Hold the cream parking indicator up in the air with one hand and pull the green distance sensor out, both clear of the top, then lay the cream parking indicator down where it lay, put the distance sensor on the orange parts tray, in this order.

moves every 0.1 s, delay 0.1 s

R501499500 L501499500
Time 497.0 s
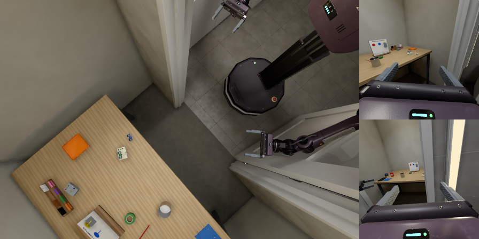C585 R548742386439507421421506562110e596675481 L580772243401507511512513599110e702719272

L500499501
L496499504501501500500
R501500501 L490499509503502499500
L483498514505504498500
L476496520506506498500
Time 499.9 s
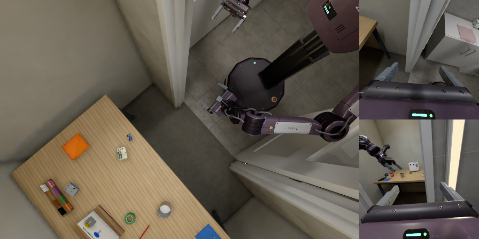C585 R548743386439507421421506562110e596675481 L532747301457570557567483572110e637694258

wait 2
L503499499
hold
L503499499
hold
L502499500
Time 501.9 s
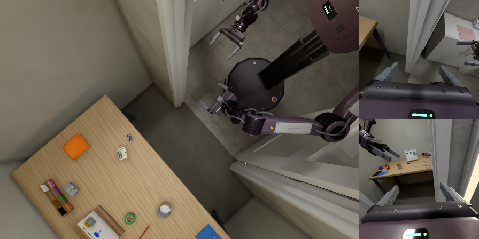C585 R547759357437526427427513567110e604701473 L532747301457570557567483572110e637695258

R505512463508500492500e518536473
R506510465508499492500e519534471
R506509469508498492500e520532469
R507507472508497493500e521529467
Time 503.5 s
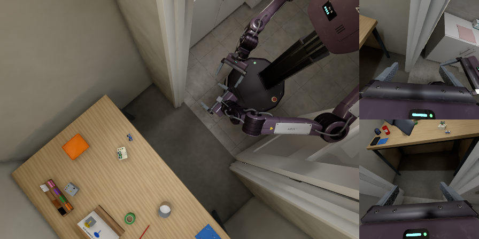C585 R556769324464567435421516560110e633735430 L532747301457570557567483572110e637694258

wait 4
R501499502
hold
hold
hold
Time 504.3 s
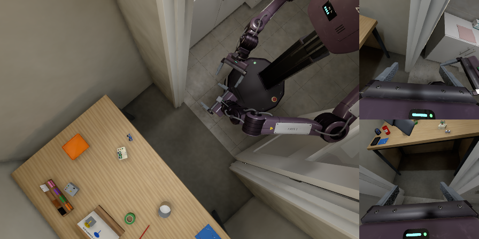C585 R557769324465567435422516560110e633735430 L532747301457570557567483572110e636694258

B501500500
B504501500
B507503500
B511505500
B514506500
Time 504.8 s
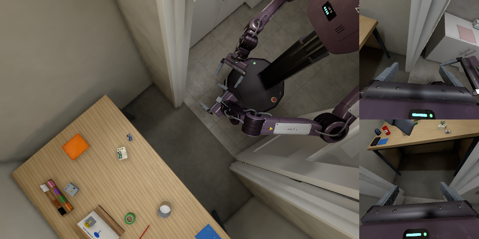C585 R556769323465567435422517560110e632735428 L531747300457571557567483572110e635694257

B518507500
R501499500 B521508500
B524509500
B527510500
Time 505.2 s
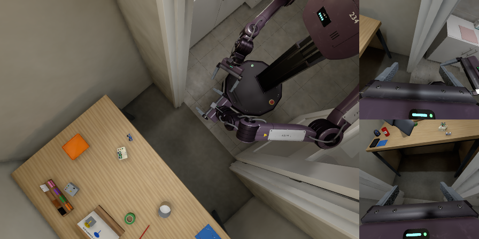C585 R550769317465567435422517560110e626735422 L526747294457570557567483572110e629694251

B529511500
B532512500
B535513500
B538514500
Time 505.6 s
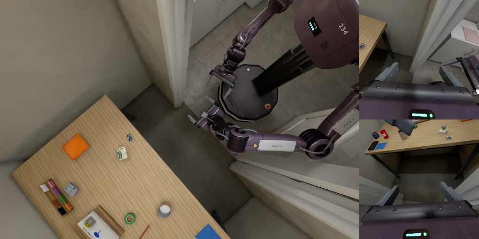C585 R540769307465567435422517560110e616735412 L516747284457570557567483572110e620694241

B540516500
L501499500 B542517500
B544517500
B546517500
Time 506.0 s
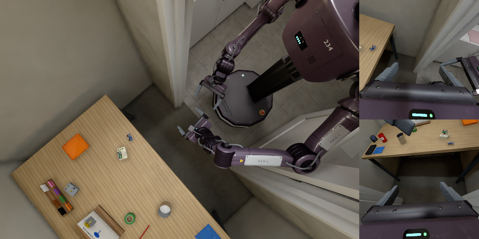C585 R527769293465567435422517560110e603735398 L503747270457571557567483572110e607694227

B548518500
B549519500
B550519500
B551519500
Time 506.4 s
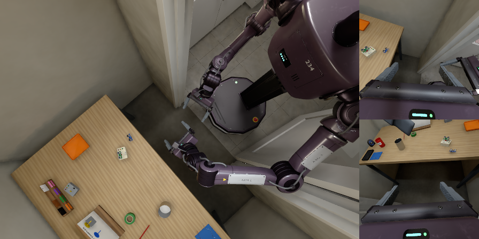C585 R511769277465567435422517560110e587735382 L487747254457571557567483572110e591694211

B551520500
B552520500
B553520500
B553520500
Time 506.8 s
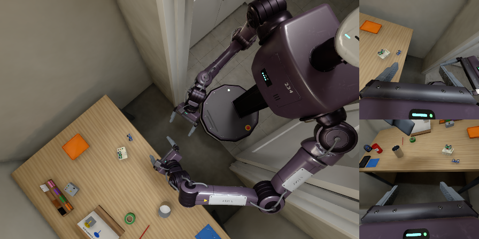C585 R494769259465567435422516560110e570735364 L470747236457570557567483572110e574694193

B552520500
B552520500
B552520500
B551520500
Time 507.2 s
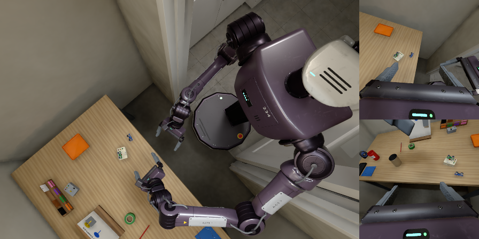C585 R476769240465567435422517560110e553735346 L452747217457570557567483572110e556694174

B550519500
B549519500
B547518500
B545517499
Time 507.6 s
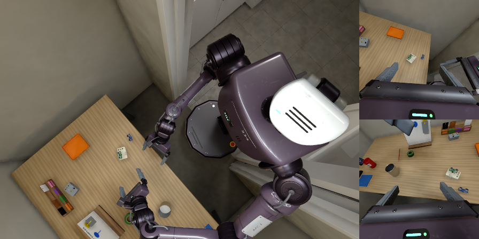C585 R459769223465567435422516560110e536735328 L435747200457570557567483572110e539694157

B544517500
B542516500
B540515500
B537514500
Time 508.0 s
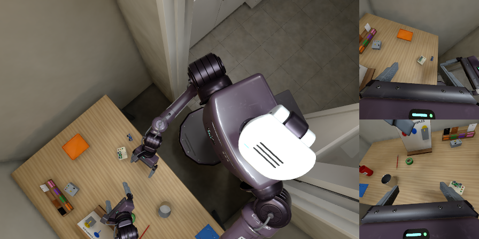C585 R445769208465567435422516560110e521735313 L421747184457570557567483572110e525694141

B535513500
B532512500
B529512500
B526511500
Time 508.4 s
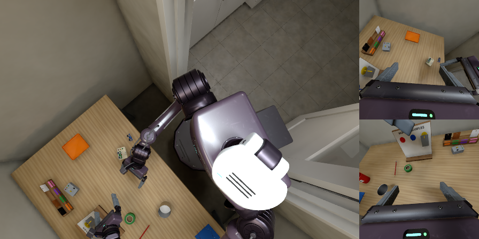C585 R433769195465567435422516560110e510735301 L409747172457570557567483572110e513694129

B524509500
B521507500
B517506500
B513506500
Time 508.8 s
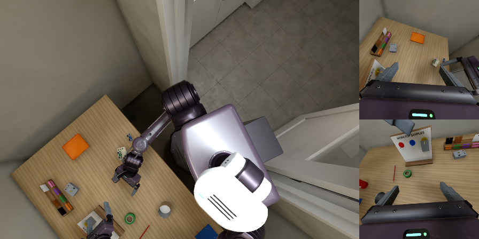C585 R425769187464567435422516560110e502735293 L401747164457570557567483572110e505694121

B510504500
B507503500
B504502500
hold
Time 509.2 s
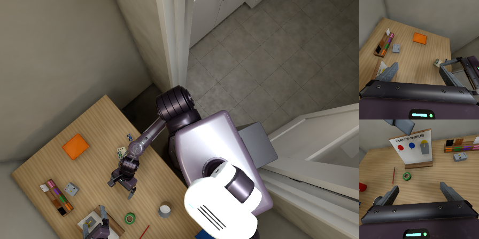C585 R422769183465567435422516560110e498735289 L397747160457570557567483572110e502694117

hold
hold
R501501501 L501501501
R500506501e498507498 L501506501e497506502
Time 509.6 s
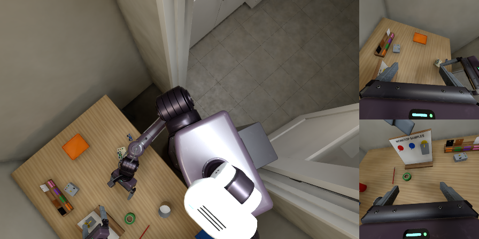C585 R421769183464567435422516560110e498735288 L397747160457570557567483572110e501694117

R500514500e498516498 L501514501e497514501
R501520500e498521498 L501520500e497519501
R501523500e498521499 L500523500e498521502
R501523501e498520499 L501523501e498521502
